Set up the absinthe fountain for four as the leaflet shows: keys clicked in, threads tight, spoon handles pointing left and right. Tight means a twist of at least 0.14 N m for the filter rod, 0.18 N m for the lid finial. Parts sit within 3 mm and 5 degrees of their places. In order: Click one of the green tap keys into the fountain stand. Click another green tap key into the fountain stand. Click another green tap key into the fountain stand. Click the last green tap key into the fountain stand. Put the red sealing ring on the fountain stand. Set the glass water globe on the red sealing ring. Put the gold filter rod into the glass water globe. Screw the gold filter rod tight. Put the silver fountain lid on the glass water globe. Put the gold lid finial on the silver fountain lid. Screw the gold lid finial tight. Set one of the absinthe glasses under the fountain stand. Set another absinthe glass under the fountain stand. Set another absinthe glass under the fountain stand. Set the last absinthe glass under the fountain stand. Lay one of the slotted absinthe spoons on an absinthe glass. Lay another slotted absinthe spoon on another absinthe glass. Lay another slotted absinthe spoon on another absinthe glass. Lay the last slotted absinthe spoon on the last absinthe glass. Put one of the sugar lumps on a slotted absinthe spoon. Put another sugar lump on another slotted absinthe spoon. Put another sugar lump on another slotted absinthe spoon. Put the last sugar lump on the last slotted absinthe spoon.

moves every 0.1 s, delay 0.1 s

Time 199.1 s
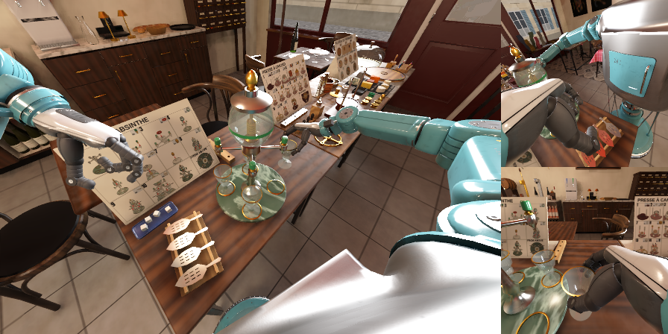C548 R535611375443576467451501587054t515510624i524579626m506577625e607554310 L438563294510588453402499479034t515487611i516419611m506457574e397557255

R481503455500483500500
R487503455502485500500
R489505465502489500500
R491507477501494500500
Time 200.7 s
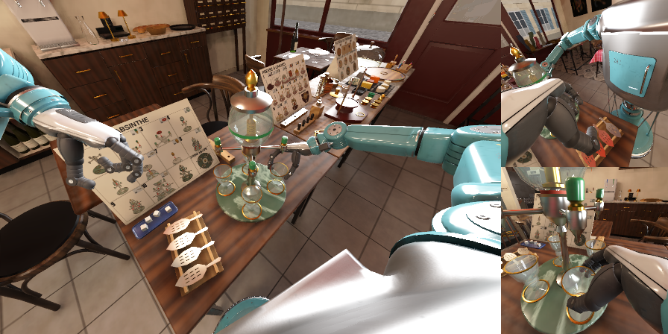C548 R525617350455576453427499569054t515509624i524579626m506577625e609555308 L438563294510588453402499478034t515487611i516419611m506457574e396557255

hold
R500501500499501500500t501509500i499496499m500496499
Rt500503500i500499500m500499500
Rt500499500i500501500m500501500
Rt500499500i500501500
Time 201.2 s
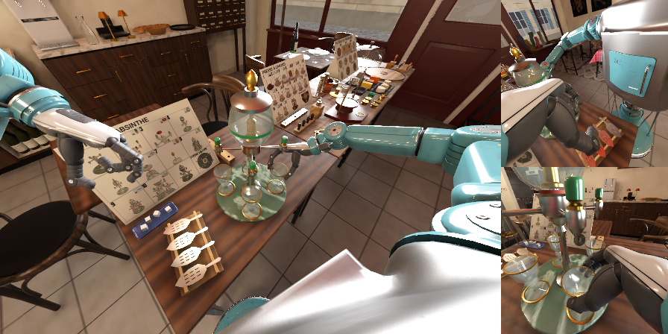C548 R525617350454576453428500569056t515508624i524580626m507578625e609555308 L438563294510588453402499478034t515487611i516419611m506457574e396557255

Rt500498500i500502500m500502500
Rt500498500i500503500m500503500
Rt500495500i500507500m500507500
R501498501t500491500i500511500m500513500
R505491505t500494500
R509484510t500498500
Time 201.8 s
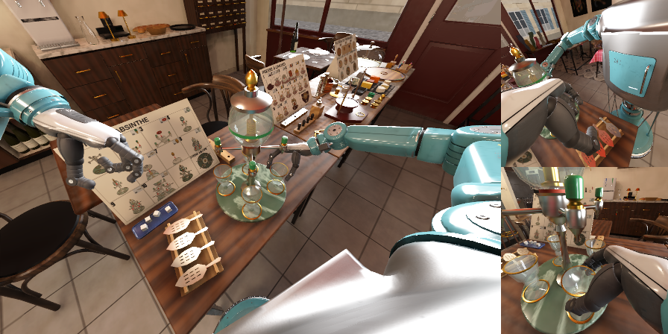C548 R525617350454576453428500569069t515503624i524587626m507586626e609555307 L438563294510588453402499478034t515487611i516419611m506457574e396557255

R511482511500499500500t500501500
R510484510
R506490506
R502496502
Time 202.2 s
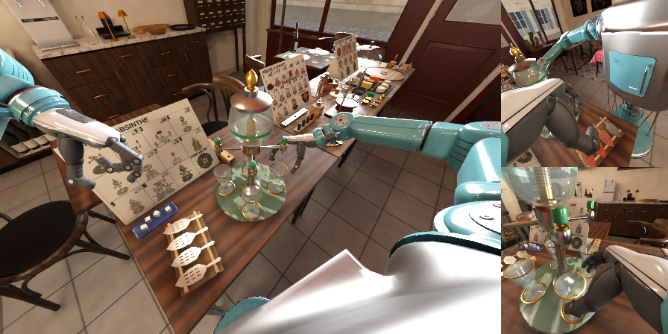C548 R529610354455576453427499569077t515501624i524592626m507592625e610553307 L438563294510588453402499478034t515487611i516419611m506457574e396557255

hold
R500500500
hold
Rt500499500i499502500m499494499
Rt500495500i496507500m498477491
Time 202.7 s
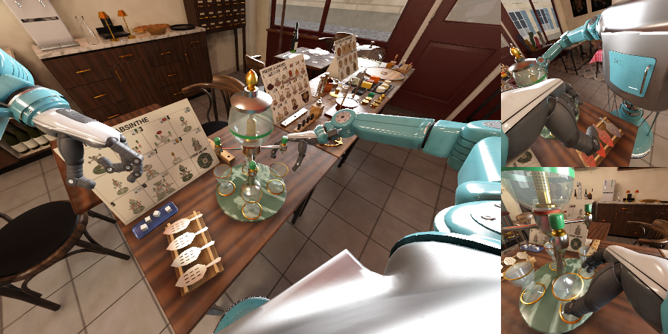C548 R530609355455576453427500569076t515501624i524592626m507592625e610552307 L438563294510588453402499478034t515487611i516419611m506457574e396557255

Rt500490500i494511499m499457470
Rt500489499i493510498m500460456
Rm502477464
hold
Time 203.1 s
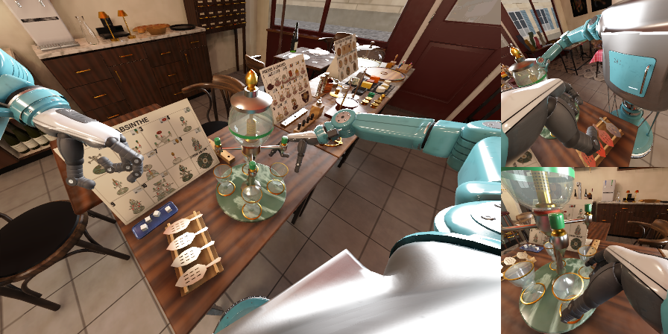C548 R530609355455576453427500569070t515490624i517604624m506546589e610552307 L438563294510588453402499478034t515487611i516419611m506457574e396557255

Rm500498493
Rt500499500m500500495
hold
hold
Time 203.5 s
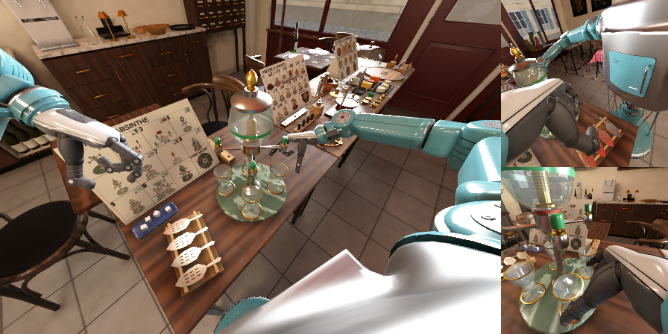C548 R530609355455576453427500569071t515488623i516605624m506543576e610552307 L438563294510588453402499478034t515487611i516419611m506457574e396557255

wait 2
Rt500505502i499490502
Rt500511501i499485501
Rt500512501i500484496
Rt500511499i500488491
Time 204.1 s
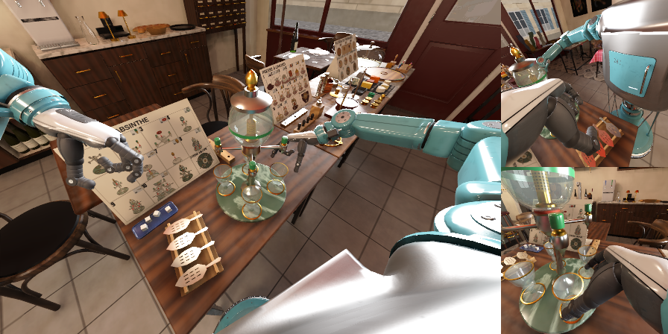C548 R530609355455576453427500569057t515496625i515593625m506544575e610552307 L438563294510588453402499478034t515487611i516419611m506457574e396557255

Rt500509495i501489484
Rt500511489i501490487
Rt500511484i500497493
Rt500510487i500497498
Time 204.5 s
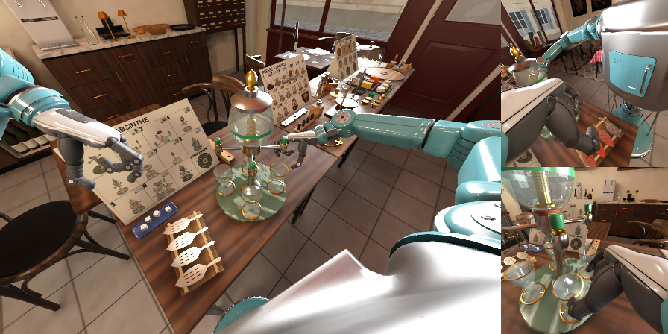C548 R530609355455576453427500569035t516510617i516577609m506544575e610552307 L438563294510588453402499478034t515487611i516419611m506457574e396557255

Rt499503500i500498498m500500499
Rt499496503i500501499
Rt500501497i500499500
Rt501507497i501493499m500500499
Rt500499499i500499500
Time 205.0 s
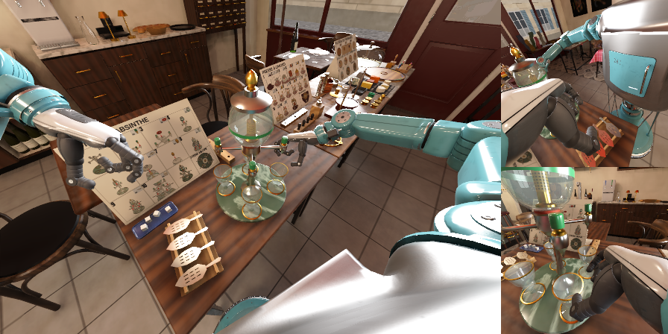C548 R530609355455576453427500569031t515514611i516577607m506544574e610552307 L438563294510588453402499478034t515487611i516419611m506457574e396557255

Rt501501498i500501500m500500501
R502500497
R508500489496498501500
R514501478492496501500
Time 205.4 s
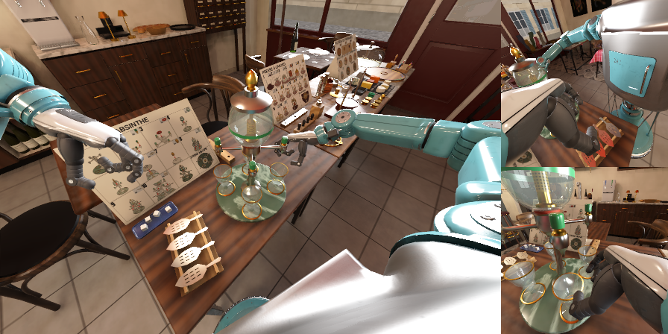C548 R530609354455576453427500569027t516518608i516575607m506544574e610552307 L438563294510588453402499478034t515487611i516419611m506457574e397557255

R515501463490494501500
R509501452490492500500
R499501447492490499500
R488502447495489498500
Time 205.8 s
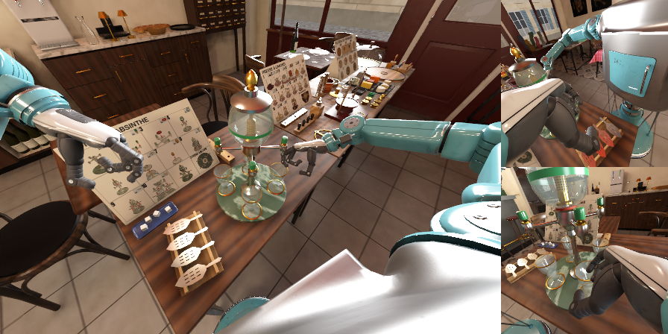C548 R535610342457569442423506564026t517518607i516575607m506544574e615549302 L438563294510588453402499478034t515487611i516419611m506457574e396557255

R480502448498488496500
R475501450501488495500
R470500452503489496500
R466500455503491496500
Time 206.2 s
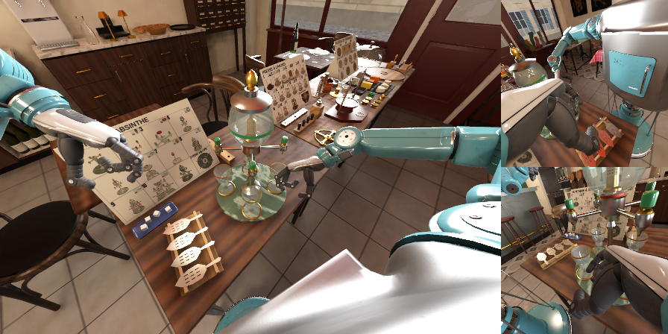C548 R529610317473568432413514548026t517518607i516575607m506544574e616547300 L438563294510588453402499478034t515487611i516419611m506457574e396557255

R462501458504493496500e487512515
R458502462505495497500e480516521
R454503467506498497500
R451504472506502498500
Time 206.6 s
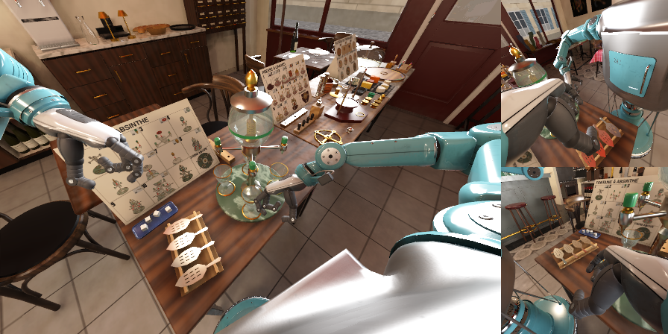C548 R513611298485574434409516539026t517518607i516575607m506544574e611553306 L438563294510588453402499479034t515487611i516419611m506457574e396557255

R449503480507506499500
R447504487507510500500
R446506494506514501500
R446508500506516501500
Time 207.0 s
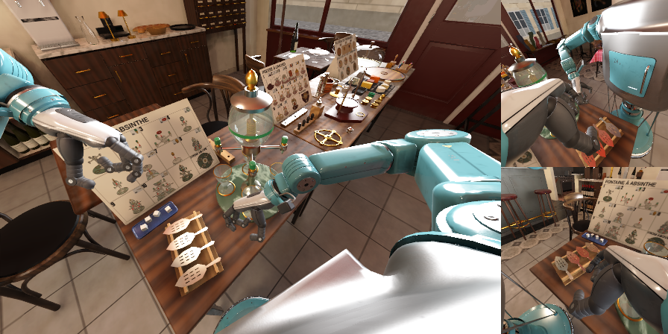C548 R492613289483580442412514546026t517518607i516575607m506544574e594565317 L438563294510588453402499479034t515487611i516419611m506457574e396557255

R446510504507518501500
R446512507507519501500
R449516510506520502500
R452522511506519501500e452531485
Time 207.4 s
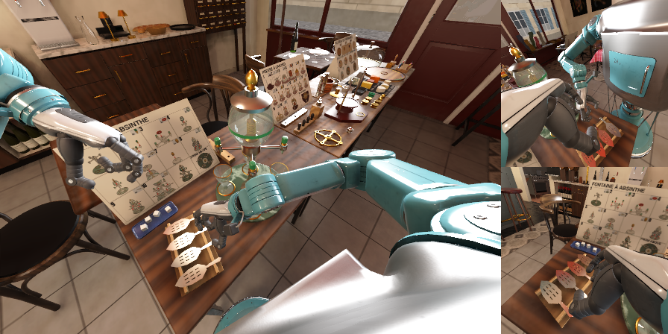C548 R471616289471583453424509564026t517518607i516575607m506544574e571581318 L438563294510588453402499479034t515487611i516419611m506457574e396557255

R458530511506518501500e457528481
R466535510505516500500e467525478
R480534507504510500500e481519481
R492528504502505499500
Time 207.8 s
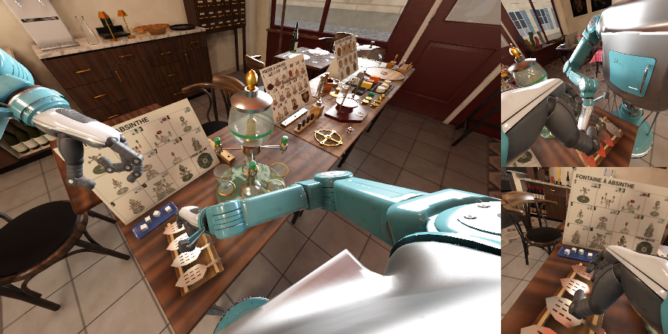C548 R449628294458586470445502583026t517518607i516575607m506544574e553593311 L438563294510588453402499479034t515487611i516419611m506457574e397557255

R499517503
R501506502501501500500
hold
hold
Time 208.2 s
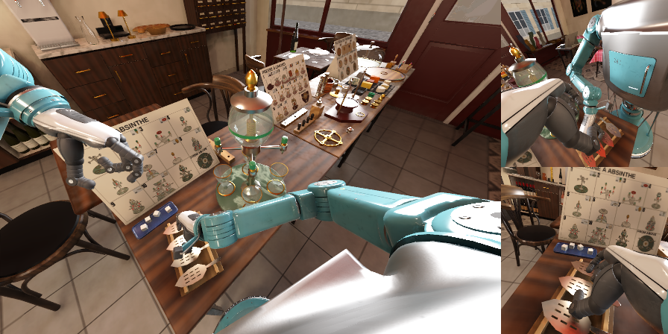C548 R447635295457586474448500586026t517518607i516575607m506544574e551596308 L438563294510588453402499479034t515487611i516419611m506457574e397557255

R500507501
R500513501500501499500
R501515500
R501513500
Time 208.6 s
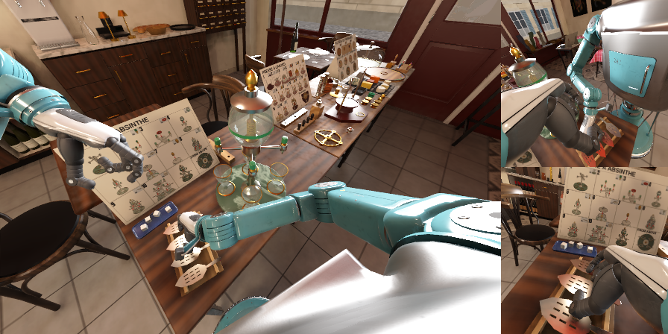C548 R447638296457587475449500586026t517518607i516575607m506544574e551597307 L438563294510588453402499479034t515487611i516419611m506457574e396557255

R500508500
hold
Rt499500500
Rt499503500i500498501
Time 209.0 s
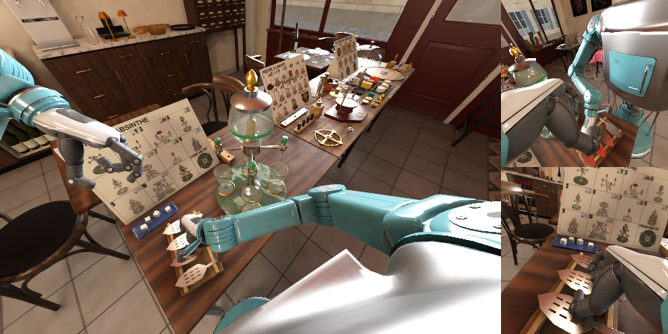C548 R447641296457587475449500586026t517518607i516575607m506544574e551598305 L438563294510588453402499478034t515487611i516419611m506457574e396557255

Rt500505500i500495500
hold
Ri501495500
Rt499498500i500499500
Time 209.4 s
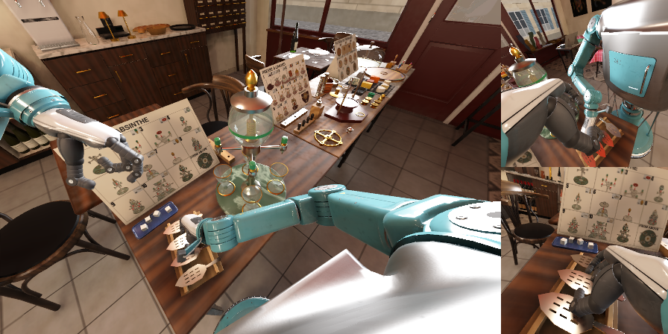C548 R447641296457587475449500586022t517521607i517572608m506544574e551598305 L438563294510588453402499478034t515487611i516419611m506457574e396557255

Rt499500499i500498499m500500499
Rt499503499i500497499m500500497
Rt499503499
Rt500504499i501496499m500500497
